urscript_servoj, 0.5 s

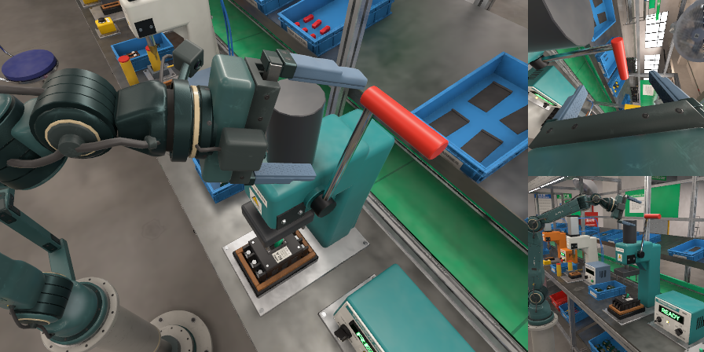R joints 31 -1 75 -13 33 -92, 474 -217 614, 90 -31 -30, 32 0 95, 110. Camera 309 -373 838, 30 51 -81, 85 -52 -1
servoj([0.5376, -0.0188, 1.3160, -0.2340, 0.5733, -1.6062])
rq_move(0)

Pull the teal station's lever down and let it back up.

halt
